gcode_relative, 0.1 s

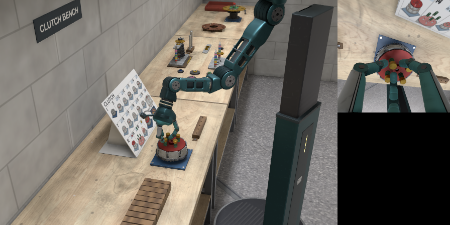R 265 487 977, 10 -11 -99, 23 -96 13, 30, tips 0 -24 152, 20 11 152, -20 12 152. Base. Camera -763 1592 1905, 59 -65 -47, -75 -67 -2

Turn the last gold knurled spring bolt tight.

G91 G1 X-0.1 Y-0.5 Z2.5 A0.1 B0.2 C8.9 S30.7
